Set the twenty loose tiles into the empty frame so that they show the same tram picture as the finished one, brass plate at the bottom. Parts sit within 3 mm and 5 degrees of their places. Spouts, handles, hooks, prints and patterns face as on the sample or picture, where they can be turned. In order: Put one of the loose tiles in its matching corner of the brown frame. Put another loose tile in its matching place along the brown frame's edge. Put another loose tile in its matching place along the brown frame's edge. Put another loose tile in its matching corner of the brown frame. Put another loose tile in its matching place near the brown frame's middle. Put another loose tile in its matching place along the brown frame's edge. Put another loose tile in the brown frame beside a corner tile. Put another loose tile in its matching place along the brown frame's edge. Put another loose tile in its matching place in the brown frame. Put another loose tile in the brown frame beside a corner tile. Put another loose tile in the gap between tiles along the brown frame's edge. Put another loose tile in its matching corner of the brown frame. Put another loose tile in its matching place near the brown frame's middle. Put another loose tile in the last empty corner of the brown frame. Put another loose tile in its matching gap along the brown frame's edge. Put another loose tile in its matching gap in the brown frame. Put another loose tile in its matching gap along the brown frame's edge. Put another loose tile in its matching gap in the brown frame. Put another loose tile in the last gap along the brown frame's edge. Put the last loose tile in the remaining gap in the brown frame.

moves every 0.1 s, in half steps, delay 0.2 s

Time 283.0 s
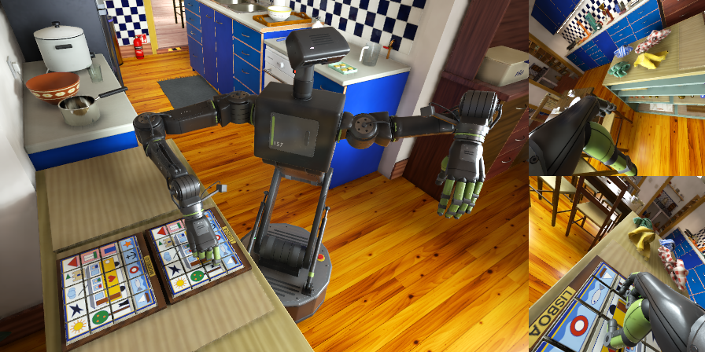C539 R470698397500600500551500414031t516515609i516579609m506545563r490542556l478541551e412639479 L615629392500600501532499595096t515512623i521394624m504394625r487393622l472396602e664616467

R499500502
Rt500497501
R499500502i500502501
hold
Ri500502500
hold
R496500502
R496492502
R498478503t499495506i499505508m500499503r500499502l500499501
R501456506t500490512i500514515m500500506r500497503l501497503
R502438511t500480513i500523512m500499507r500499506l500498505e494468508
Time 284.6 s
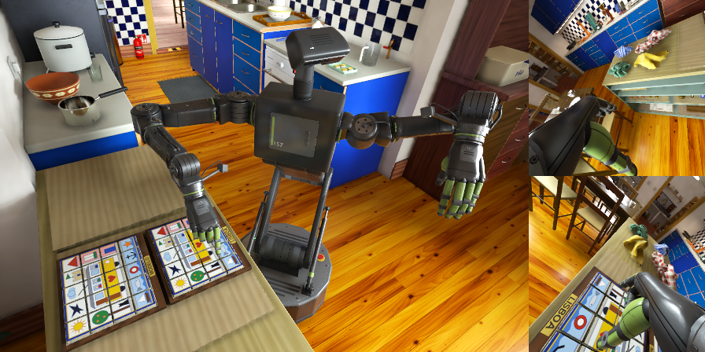C539 R471679405500600499551500414070t517489623i515604624m506544573r490540563l479539557e409630487 L615629392500600501532499595096t515512623i521394624m504394625r487393622l472396602e664616467

R509456596m500500501r500500502
R509468586r500500502e488488560
R508478570l500500501e492488551
R506488549
R503494530
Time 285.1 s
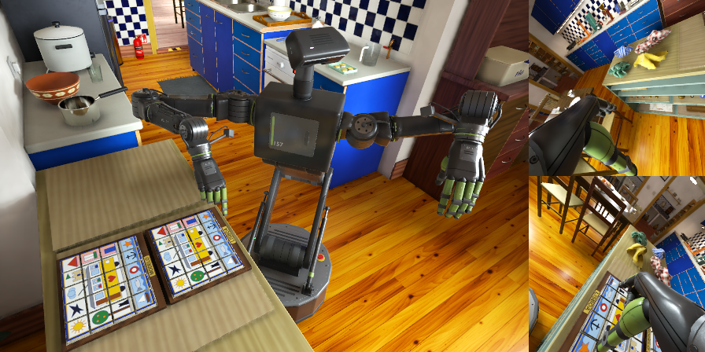C539 R473667429499600499551500414072t515487623i515604624m506544574r490540566l479539559e405627503 L615629392500600501532499595096t515512623i521394624m504394625r487393622l472396602e664615467

R501496513
hold
hold
hold
hold
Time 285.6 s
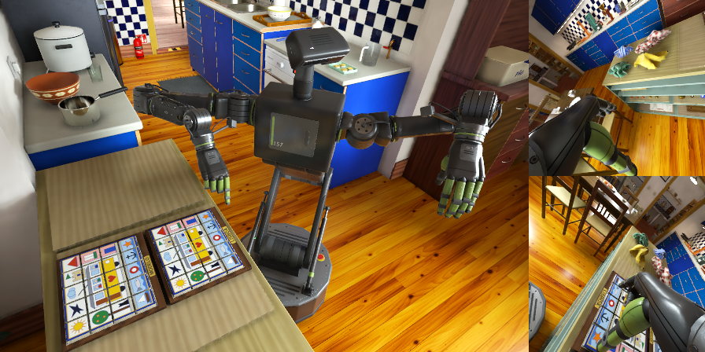C539 R474666434499600500551500414072t515487623i515604624m506544574r490540566l478539559e405627506 L615629392500600501532499595096t515512623i521394624m504394625r487393622l472396602e664616467

hold
R498500499
hold
hold
hold
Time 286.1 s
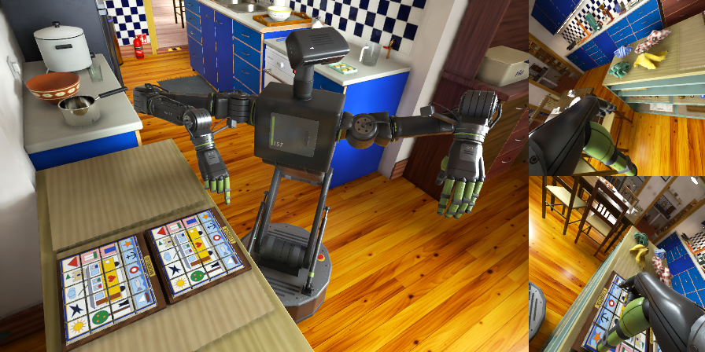C539 R474666434499600500551500414072t515487623i515604624m506544574r490540566l478539559e405627506 L615629392500600501532499595096t515512623i521394624m504394625r487393622l472396602e664616467

hold
hold
hold
hold
hold
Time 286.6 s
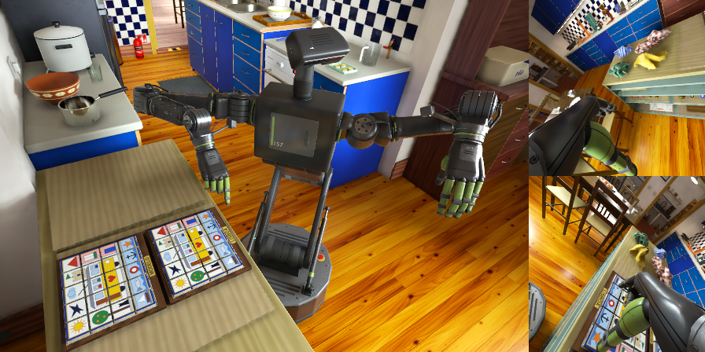C539 R474666434499600500551500414072t515487623i515604624m506544574r490540566l478539559e405627506 L615629392500600501532499595096t515512623i521394624m504394625r487393622l472396602e664616467

done
